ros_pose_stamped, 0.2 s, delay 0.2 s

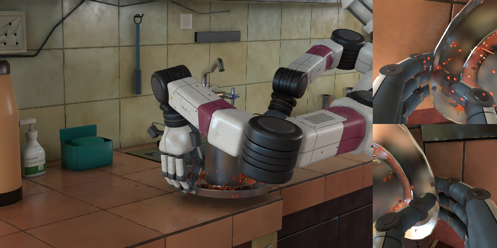R 432 251 210, 0 50 -86, 0 -86 -50, 0, tips 0 -7 144, 23 4 146, 0 9 146, -23 6 146. L 432 489 210, 0 -21 -98, 0 -98 21, 0, tips 0 7 144, 23 -4 147, 0 -9 147, -23 -4 146. Camera -530 1410 590, 71 -68 -18, -69 -73 1
right_pose: {position: {x: 0.4323, y: 0.2512, z: 0.2098}, orientation: {x: -0.966, y: 0.001, z: -0.001, w: 0.260}}
right_gripper: {position: 0.0000}
right_thumb: {thumb_x: 0.0000, thumb_y: -0.0072, thumb_z: 0.1436}
right_index: {index_x: 0.0230, index_y: 0.0037, index_z: 0.1458}
right_middle: {middle_x: 0.0000, middle_y: 0.0088, middle_z: 0.1465}
right_ring: {ring_x: -0.0230, ring_y: 0.0057, ring_z: 0.1456}
left_pose: {position: {x: 0.4321, y: 0.4895, z: 0.2099}, orientation: {x: 0.994, y: 0.002, z: -0.001, w: 0.107}}
left_gripper: {position: 0.0000}
left_thumb: {thumb_x: 0.0000, thumb_y: 0.0072, thumb_z: 0.1440}
left_index: {index_x: 0.0230, index_y: -0.0043, index_z: 0.1466}
left_middle: {middle_x: 0.0000, middle_y: -0.0087, middle_z: 0.1471}
left_ring: {ring_x: -0.0230, ring_y: -0.0036, ring_z: 0.1464}

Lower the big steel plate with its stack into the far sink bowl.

right_pose: {position: {x: 0.4511, y: 0.2065, z: 0.2118}, orientation: {x: -0.972, y: 0.002, z: 0.000, w: 0.234}}
right_thumb: {thumb_x: 0.0000, thumb_y: 0.0024, thumb_z: 0.1385}
right_index: {index_x: 0.0230, index_y: -0.0022, index_z: 0.1427}
right_middle: {middle_x: 0.0000, middle_y: -0.0002, middle_z: 0.1434}
right_ring: {ring_x: -0.0230, ring_y: 0.0006, ring_z: 0.1434}
left_pose: {position: {x: 0.4511, y: 0.4430, z: 0.2116}, orientation: {x: 0.994, y: 0.001, z: -0.001, w: 0.107}}
left_thumb: {thumb_x: 0.0000, thumb_y: -0.0043, thumb_z: 0.1382}
left_index: {index_x: 0.0230, index_y: 0.0035, index_z: 0.1429}
left_middle: {middle_x: 0.0000, middle_y: 0.0014, middle_z: 0.1430}
left_ring: {ring_x: -0.0230, ring_y: 0.0034, ring_z: 0.1433}
